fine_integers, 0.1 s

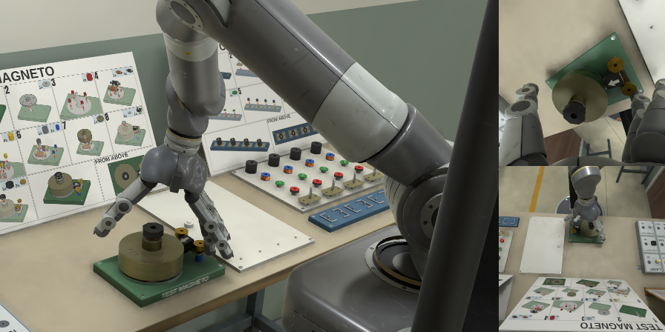R 557 31 62, 11 13 -99, -61 -78 -17, 152, tips 0 -93 176, 30 125 157, 0 100 174, -30 124 157. Camera -412 871 778, 62 -68 -40, -70 -71 11
55687,3095,6232,-28162,9720,-878,15230,0,-9305,17587,3035,12459,15697,0,9976,17390,-3034,12434,15709

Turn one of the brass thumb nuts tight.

56665,4084,6272,-28100,9742,-885,15205,0,-9226,17632,3034,12503,15715,0,8290,18085,-3034,12370,15784
